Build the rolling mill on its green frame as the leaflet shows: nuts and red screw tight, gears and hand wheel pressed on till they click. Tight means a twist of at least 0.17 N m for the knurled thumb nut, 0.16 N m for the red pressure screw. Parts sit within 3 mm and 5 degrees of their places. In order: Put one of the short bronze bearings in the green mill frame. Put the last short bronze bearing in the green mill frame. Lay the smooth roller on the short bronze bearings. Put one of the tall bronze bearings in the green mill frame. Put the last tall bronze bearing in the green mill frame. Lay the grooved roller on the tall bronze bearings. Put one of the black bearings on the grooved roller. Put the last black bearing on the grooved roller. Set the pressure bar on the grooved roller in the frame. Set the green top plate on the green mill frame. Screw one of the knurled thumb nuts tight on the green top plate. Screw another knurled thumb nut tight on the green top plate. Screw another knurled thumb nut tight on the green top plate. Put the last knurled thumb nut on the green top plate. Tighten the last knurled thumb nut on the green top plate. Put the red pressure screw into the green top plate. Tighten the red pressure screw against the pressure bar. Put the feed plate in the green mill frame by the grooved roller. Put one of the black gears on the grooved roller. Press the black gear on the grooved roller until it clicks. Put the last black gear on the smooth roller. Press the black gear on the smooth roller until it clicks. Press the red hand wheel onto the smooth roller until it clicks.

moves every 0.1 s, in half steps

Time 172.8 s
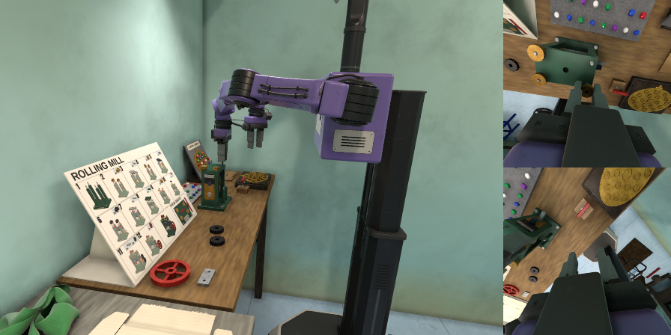C514 R504558557500600500575500567040e557501622 L472570540499600500518501598022e494498460

L500512500
L500512500
L500510500
L500508500
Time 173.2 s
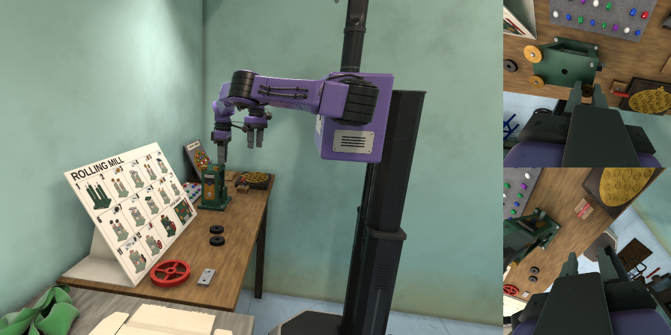C514 R504558557500600500575500567040e557501622 L471572540499600500518500598022e494499461

hold
hold
L500500500500516500504
L502500499500536500500e497512497
